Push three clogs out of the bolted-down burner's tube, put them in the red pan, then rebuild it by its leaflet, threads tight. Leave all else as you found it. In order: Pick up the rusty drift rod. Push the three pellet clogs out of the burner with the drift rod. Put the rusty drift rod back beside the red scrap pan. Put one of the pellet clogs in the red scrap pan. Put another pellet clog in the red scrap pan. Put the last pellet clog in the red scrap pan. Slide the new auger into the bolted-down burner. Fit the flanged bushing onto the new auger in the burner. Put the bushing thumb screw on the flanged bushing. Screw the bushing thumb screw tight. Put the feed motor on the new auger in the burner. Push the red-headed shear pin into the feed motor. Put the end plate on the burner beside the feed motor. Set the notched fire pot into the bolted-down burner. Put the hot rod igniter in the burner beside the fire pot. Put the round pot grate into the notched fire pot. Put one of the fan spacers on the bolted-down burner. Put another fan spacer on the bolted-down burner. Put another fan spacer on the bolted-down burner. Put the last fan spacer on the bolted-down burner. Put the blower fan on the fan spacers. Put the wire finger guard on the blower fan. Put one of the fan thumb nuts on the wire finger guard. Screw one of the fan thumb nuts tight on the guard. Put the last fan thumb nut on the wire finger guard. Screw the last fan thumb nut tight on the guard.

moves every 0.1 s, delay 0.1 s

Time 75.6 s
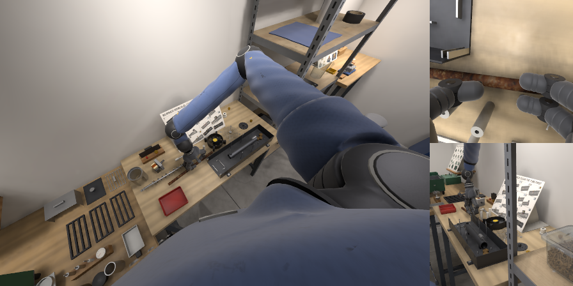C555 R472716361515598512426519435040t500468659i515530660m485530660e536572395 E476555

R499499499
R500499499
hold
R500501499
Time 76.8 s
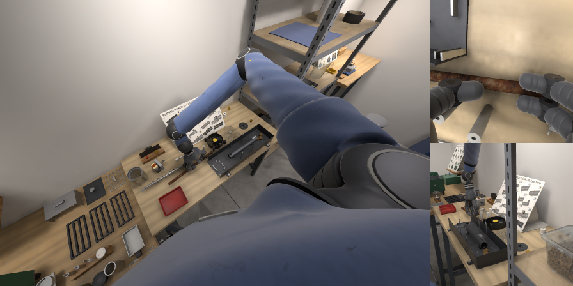C555 R471717361515598512426519436040t500468659i515530660m485530660e537573395 E476555

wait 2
R500499498
R500501498
R500503498
R501503499
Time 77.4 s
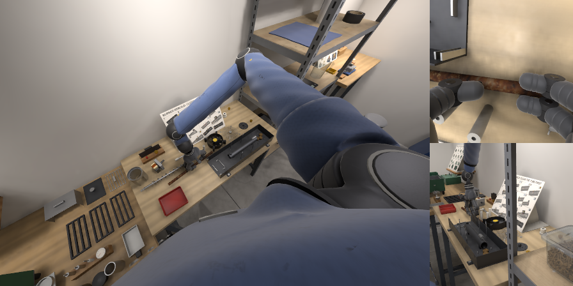C555 R471718361515598512426519436040t500468659i515530660m485530659e536574395 E476555

R501503499m500503502
R501503499i500501501
R499503498501500500500
R493504493
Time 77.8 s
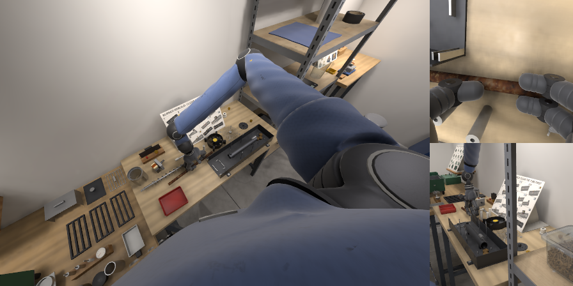C555 R471718362514598512426518435039t500468659i515530659m485529659e537574395 E476555

R487504487i500502502m500504503
R483505483i500505502m500506503
R482506482i500506503m500507504
R482507482i500507503m500508504
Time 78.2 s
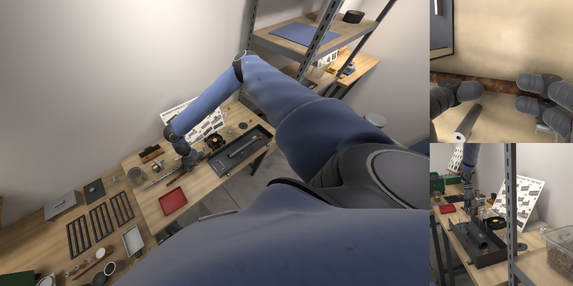C555 R466718357514598512426519436037t500467658i515526658m485527658e530576394 E476555

R482507481t500501501i500508504m500509505
R482508481i500509504m500510505
R481508481t500502501i500510504m500511505
R481508481i500511504m500512505
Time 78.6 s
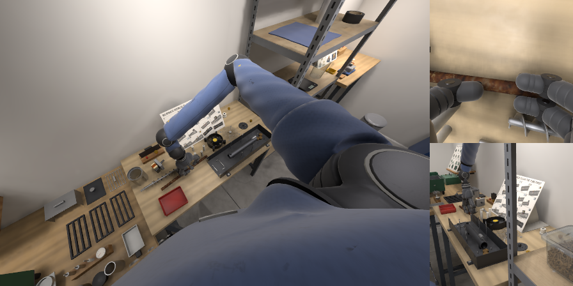C555 R459718351514598512426518436037t500467658i515526658m485526658e522579392 E476555

R481508481i500512505m500513505
R482508481i500513505
R481508480m500514506
R481508481t500502502i500514506m500514506
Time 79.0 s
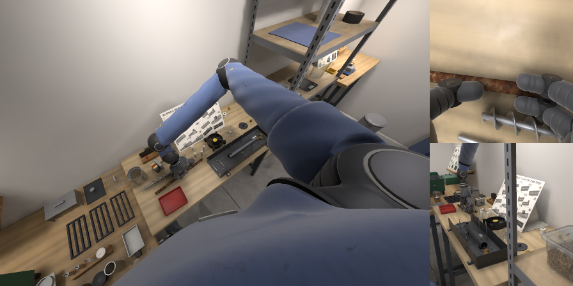C555 R452718345514598512426518436037t500468658i515527658m485527659e514581389 E476555

R482508481i500514506m500515506
R483508482t500501502i500515506
R486509484m500515506
R491509490i500515506m500515506
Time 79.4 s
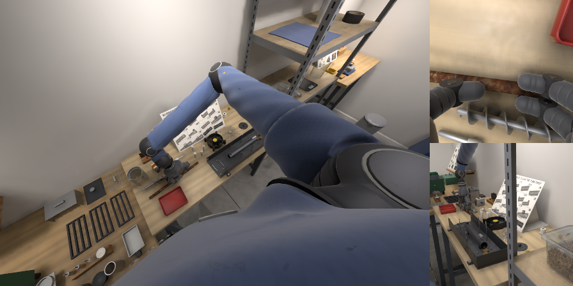C555 R446718340513598512426518435037t500469658i515528659m485529659e508583387 E476555

Ri500515506m500515506
R499509496t500499502i500515506m500515506
Ri500515506m500515506
Rt500497502i500515506
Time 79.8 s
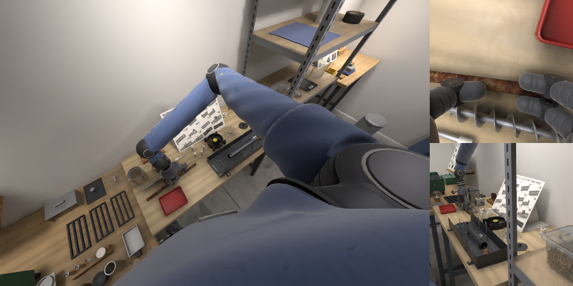C555 R444718338513598512426517435037t500470659i515530659m485530660e506583386 E476555

R499499498500500499500t500494502i500518506m500518506
R499498498501500498500t500493502e488487499
R499498497t500496499i500515503m500515503e479480497
R499495496t500500499i500510502m500510502e484485497
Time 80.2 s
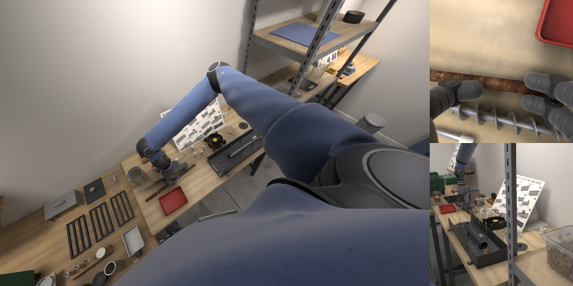C555 R444717338513598511426517435052t500465660i515539663m485539663e503578386 E476555

R499492496i500507501m500506501e493491499
R500494497t500501499i500500499m500500499
Ri500490497m500491497
Ri500488496m500488496
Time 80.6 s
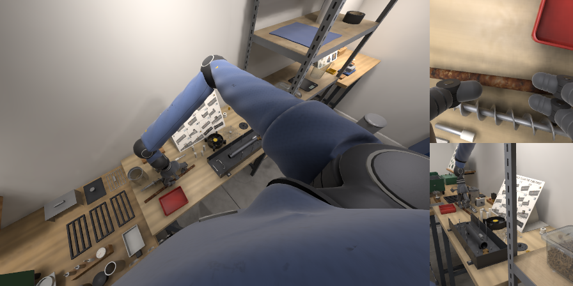C555 R444715337514598512426519436057t500466659i515546664m485546664e502576386 E476555

Ri500489497m500489497
R499499499t500501499
Rm500497499
Rt500500501
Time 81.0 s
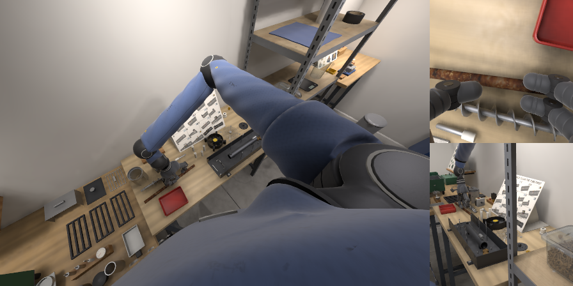C555 R444715337515598512426519436045t500466658i515534660m485534661e502576386 E476555

R500496499t500499501
R500487499e500489502
R499480499e494474502
R499477499e491468501
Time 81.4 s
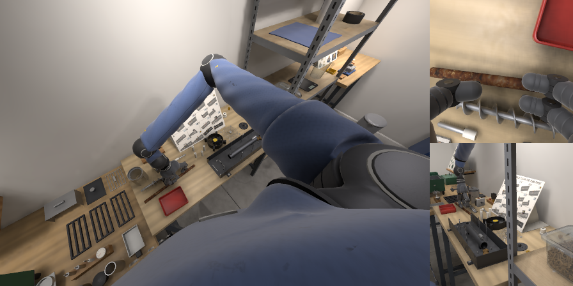C555 R444711337514598512426519436045t500465659i515533660m485533660e501570386 E476555

R499481498e495477501
R500489499e500490501
hold
hold
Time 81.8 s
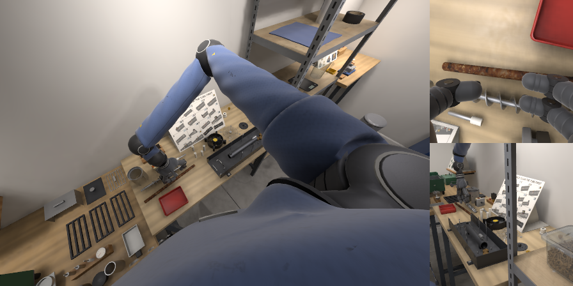C555 R444705337514598513426519436045t500465659i515533660m485533660e499563387 E476555

hold
Rt500499501i500500501m500500501
Rt500491509i500509508m500509509
Rt500472519i500529518m500529518
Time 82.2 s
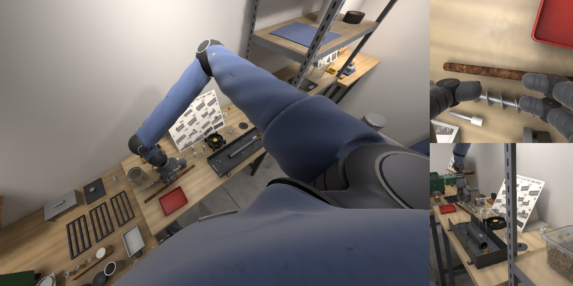C555 R444705337515598512426519436049t500463661i515535662m485535662e499564387 E476555

Rt500457518i500543518m500543518
Rt500457510i500546509m500546509
Rt500473502
Rt500483497i500515498
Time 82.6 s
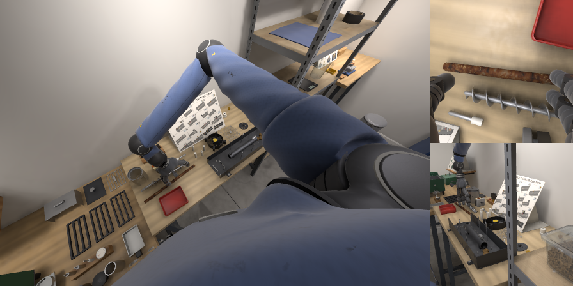C555 R444705337515598512426519436147t500416679i515585679m485586679e499564387 E476555

Rt500492498m500505499
hold
Ri500501500
R503499500500501500500t500507500i500494500m500494500
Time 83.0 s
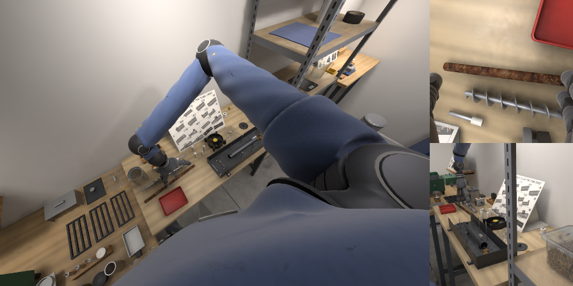C555 R444705337515598512426519436152t500408677i515590678m485591678e499564387 E476555

R512497506500505500500t500512500i500488500m500488500
R524494513499510501500t500512500i500488500m500488500
R537491520498515502500t500509500i500489500m500489500e553493518
R547490525498519502500t500507500i500489500m500489500e565492519
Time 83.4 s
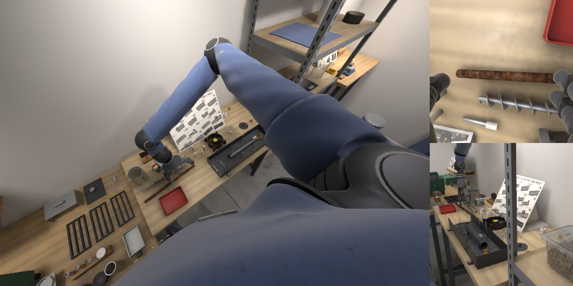C555 R455703343515598509418517446133t500421677i515577678m485577678e513562392 E476555

R551489527498521501500t500506500i500489500m500489500e573491518
R551489527498521501500t500506500i500489500m500489500e576491514
R550488527498521501500t500506500i500489500m500489500e576490509
R551489527498521501500t500507500i500489500m500489500e579489505
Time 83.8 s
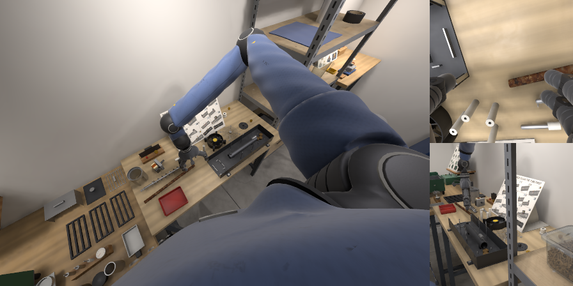C555 R476699354514599502404514474112t500429677i515564678m485564678e544558397 E476555

R551489527498521501500t500508500i500489500m500489500e579491500
R551488527498520502500t500508500i500489500m500489500e580492494
R552489527498520502500t500509500i500488500m500488500e581490490
R553489527499521502500t500509500i500488500m500488500
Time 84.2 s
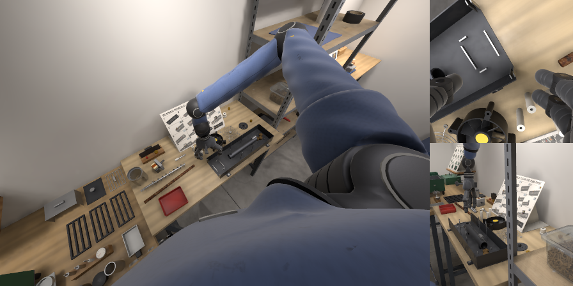C555 R498694366510599495401510504090t500438677i515551678m485551678e578553395 E476555

R552489527499521501500t500509500i500488500m500488500
R551487528499521501500t500509500i500488500m500488500e572492477
R551489527499521502500t500509500i500488500m500488500e570493473
R551489527500521502500t500511500i500488500m500488500e568493470
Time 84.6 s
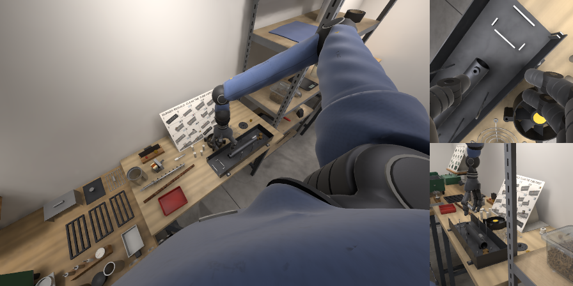C555 R520690378505599491406507534066t500449677i515537678m485537678e609550385 E476555

R552489527500521502500t500512500i500494500m500494500
R552489527500521502500t500512500i500495500m500494500
R552489527500521502500t500513500
R551488527500520502500t500502499i500497499e549497464
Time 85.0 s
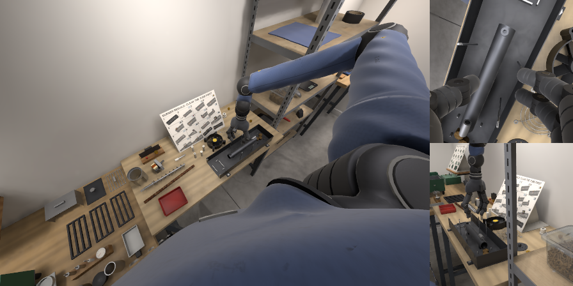C555 R543686390498599490422505562044t500463677i515529678m485529678e635549370 E476555

R550488527501520502500t500504498i500495499m500495499e545497464
R551488527501521502500t500505500i500499500m500500499e542501463
R552489526500521502500t500506499i500498500m500498499e537501465
R550492526501520502500t500508499i500497499m500496499
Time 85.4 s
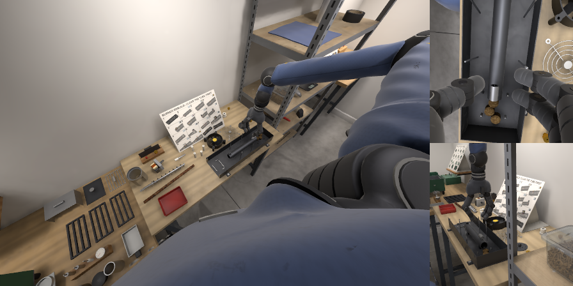C555 R565681402491599492444502583035t500469677i515527678m485527677e652548354 E476555

R544504523501518502500t500502500i500501500m500501501
R535517517501514501500m500502501
R519528509501508500500i500503501
R505533503
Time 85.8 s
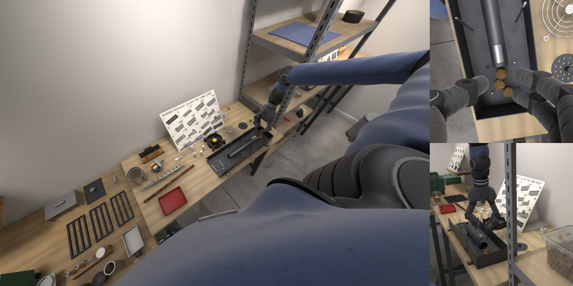C555 R579688411487599494462500593034t500471676i515527678m485527678e658551348 E476555

R499531500e490507512
R499523498501500500500e493505508
R499510497
hold
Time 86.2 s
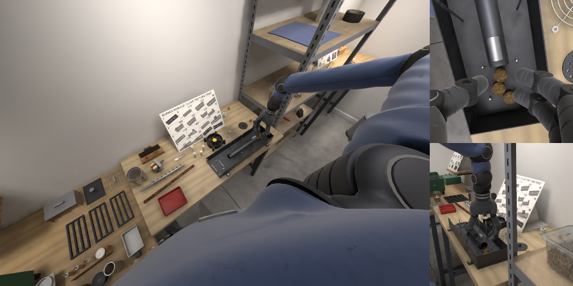C555 R580698410487599494463500593034t500471676i515528678m485528678e656553350 E476555

hold
hold
R499499499
hold
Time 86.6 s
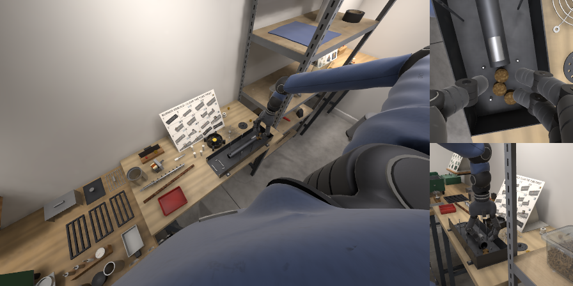C555 R580698411487599495463500593034t500471676i515528678m485528678e655553351 E476555

R499499499
R498498499
hold
R499498499
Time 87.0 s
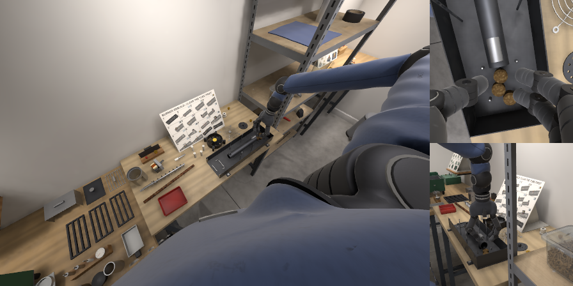C555 R579698411487599495463500593034t500471676i515528678m485528678e655553351 E476555

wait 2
R501506498
R502516497e498513501
R502524497e497516502
R502527497500501501500e493512507
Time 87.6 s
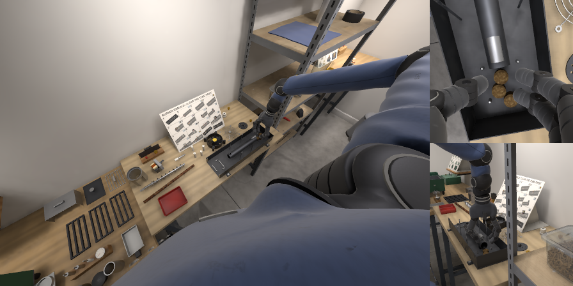C555 R580703411487599495463500593034t500471676i515528678m485528678e654557352 E476555

R500524499e492510508
R500519499e494508505
R499512497
hold
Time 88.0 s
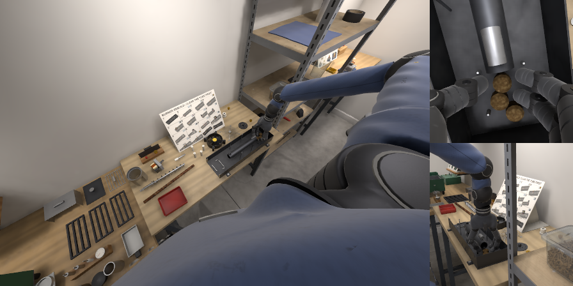C555 R580714410486599494463500593034t500471676i515528678m485528678e652561354 E476555

R499499498501500500500t500499500
hold
hold
Rt500500501i500498500m500498500
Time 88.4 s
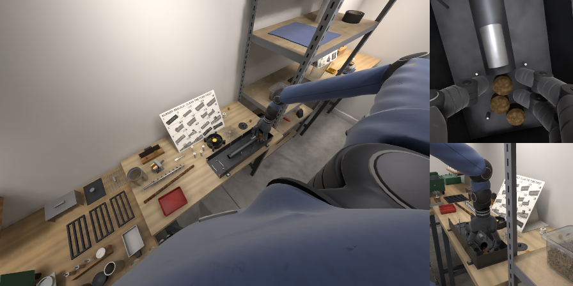C555 R580715410486599495463499593034t500471676i515528678m485528678e652561354 E476555

Rt500504501i500495500m500495500
hold
Rt500505500i500495500m500495500
Rt500506500i500495500m500495500
R500499499t500506500i500495500m500495500
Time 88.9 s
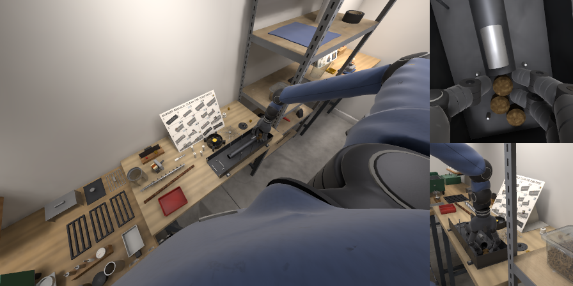C555 R580715410486599495463499593023t500477677i515522678m485522678e652561354 E476555

Rt500506500i500495500m500495500
Rt500501500i500495500m500499500
Rt500503499i500499499m500498499
Rt500507497i500496498m500495498
Rt500512495i500494497m500491497
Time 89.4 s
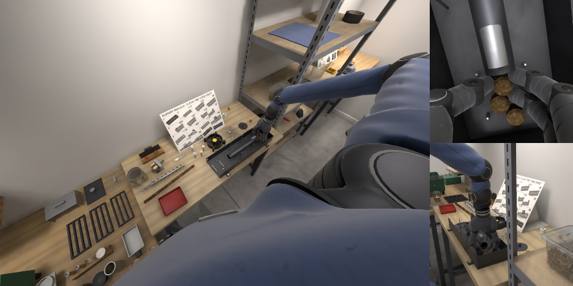C555 R580715410486599495463499593018t500479677i515518678m485520678e652561354 E476555

Rt500514495i500491497m500490497
Rt500512495
Rm500489496
Rt500511496
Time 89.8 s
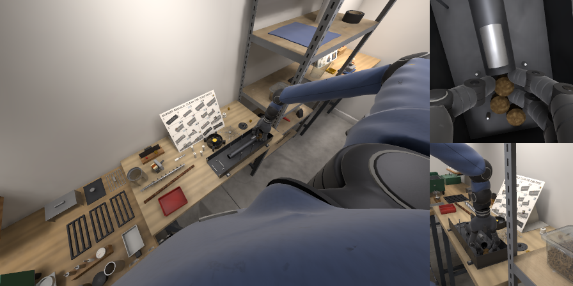C555 R580715410486599495463499593015t500481676i515518678m485520678e652561354 E476555

hold
hold
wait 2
R500498498
hold
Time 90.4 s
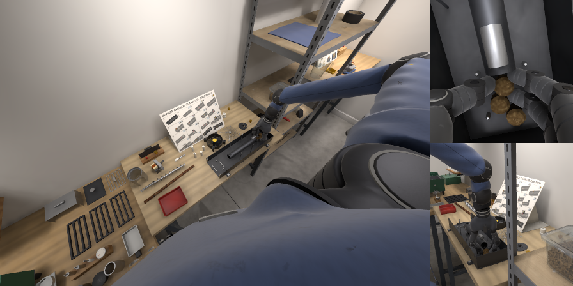C555 R580715410486599495463499593015t500481676i515517678m485520678e652561354 E476555

hold
R500486498
R499472498
R498458499500499500500
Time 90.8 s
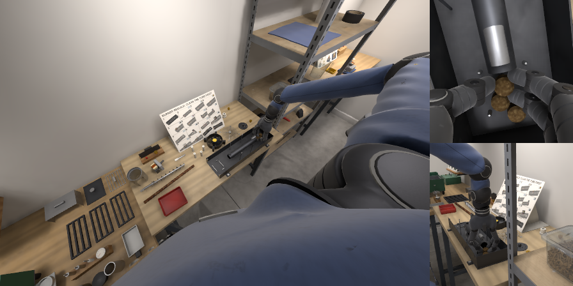C555 R581710410486599495463499593015t500481676i515517678m485520678e654559351 E476555

R495451497500496500500
R487455489500485500500e504487497
R477466482499473500500
R470481479499465499500
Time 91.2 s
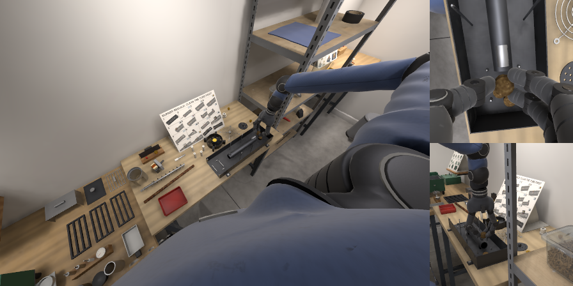C555 R577693408487599494450498586015t500481676i515517678m485520678e658555348 E476555

R469494477499463499500
R468501475499462500500e477497525
R469502474499462500500
R469500475500463500500
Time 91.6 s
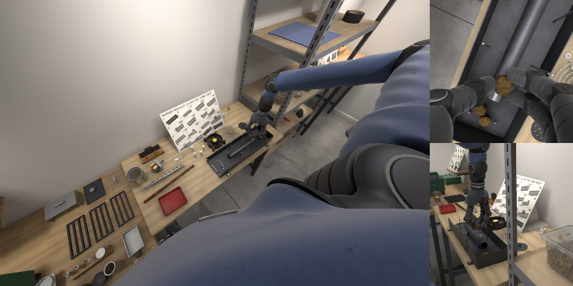C555 R563691396494599487409499541015t500481676i515517678m485520678e648552358 E476555

R469500474500463500500
R469501475500463500500e470497526
R468501475499463500500
R469501476499463500500
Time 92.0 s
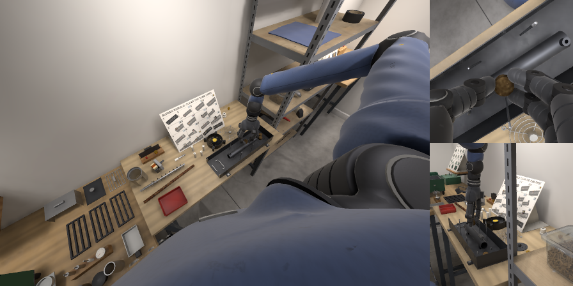C555 R550692386501599486401499486015t500481676i515517678m485520678e636551369 E476555

R469502475500463500500
R470502474500463500500e463500524
R470501474500463500500e461497524
R469500475500464500500
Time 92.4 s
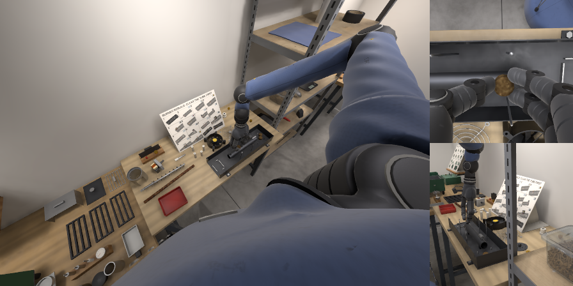C555 R537693376509599489423500436015t500481676i515517678m485520678e620550379 E476555

R469501474500464500500
R469502474500463500500
R470502474500463500500e457502519
R470501474500463500500
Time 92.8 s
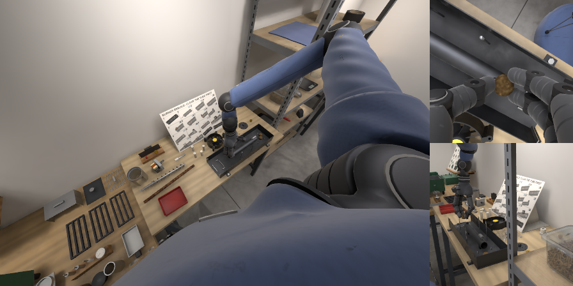C555 R526694367513599494462500407015t500481676i515517678m485520678e606551386 E476555

R470501475500463500500
R469501474500463500500
R470501474500463501500e454503511
R470501474500463501500
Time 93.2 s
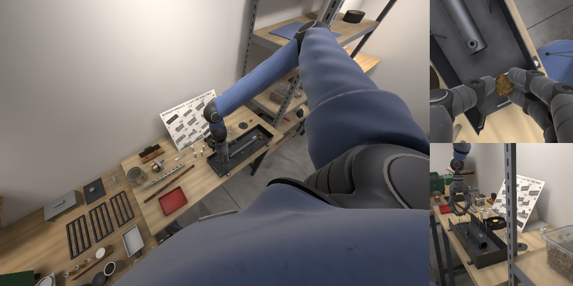C555 R512694355514599503524500403015t500481676i515517678m485520678e580552395 E476555

R470501474499463500500
R470500475500464500500
R471503474500463500500e456507503
R471502474500463500500
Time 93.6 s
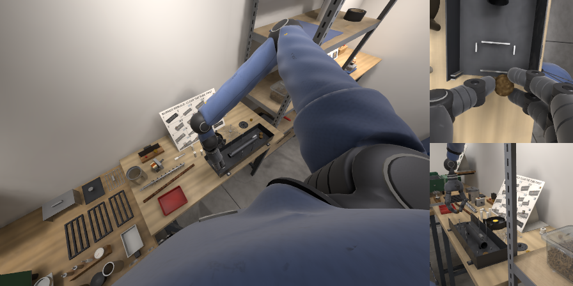C555 R499695345510599510572499430015t500481676i515517678m485520678e558554397 E476555

R470501475500463501500
R471503474500463501500
R471501475500463501500e466506497
R471501475500463500500
